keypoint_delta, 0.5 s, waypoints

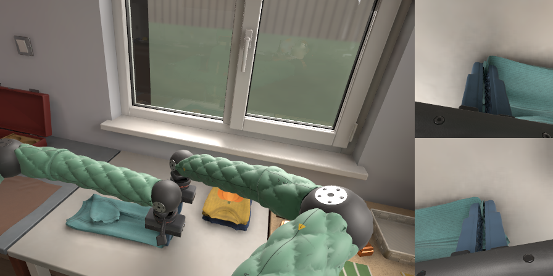R -65 670 686, -8 99 -11, 98 6 -20, 6. L -86 670 566, -3 99 13, -98 -5 20, 5. Base. Camera 686, 3 46 89, 100 -7 0

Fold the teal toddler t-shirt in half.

R497470500504500499495500501 L496470501501499499501499499
